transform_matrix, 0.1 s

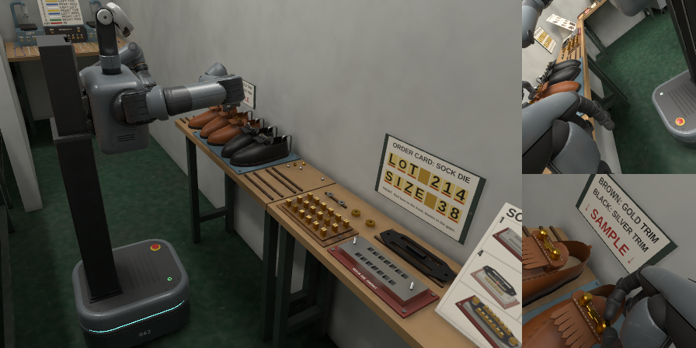R 555 148 875, 0 0 -100, 89 45 0, 2, tips 16 32 107, 25 57 109, 6 45 63, -14 42 57. L 250 441 875, 2 0 -100, -21 98 0, 45, tips 17 -4 124, 27 -88 125, 6 -44 75, -13 -40 66. Base. Camera -140 -1425 1485, 42 77 -48, 88 -47 3
right matrix: -0.452 0.892 -0.003 0.555 0.892 0.452 0.000 0.148 0.001 -0.002 -1.000 0.875; gripper: 0.002; thumb: 0.016 0.032 0.107; index: 0.025 0.057 0.109; middle: 0.006 0.045 0.063; ring: -0.014 0.042 0.057
left matrix: -0.978 -0.207 0.018 0.250 -0.207 0.978 -0.001 0.441 -0.017 -0.005 -1.000 0.875; gripper: 0.045; thumb: 0.017 -0.004 0.124; index: 0.027 -0.088 0.125; middle: 0.006 -0.044 0.075; ring: -0.013 -0.040 0.066
base: 0.000 0.000 0.000

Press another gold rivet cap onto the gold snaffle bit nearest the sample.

right matrix: -0.453 0.892 -0.001 0.558 0.892 0.453 0.000 0.136 0.001 0.000 -1.000 0.889; gripper: 0.011; thumb: 0.016 0.025 0.109; index: 0.026 0.066 0.109; middle: 0.006 0.044 0.066; ring: -0.014 0.041 0.059
left matrix: -0.978 -0.207 0.018 0.250 -0.207 0.978 -0.001 0.441 -0.018 -0.005 -1.000 0.876; middle: 0.006 -0.044 0.074; ring: -0.013 -0.040 0.067
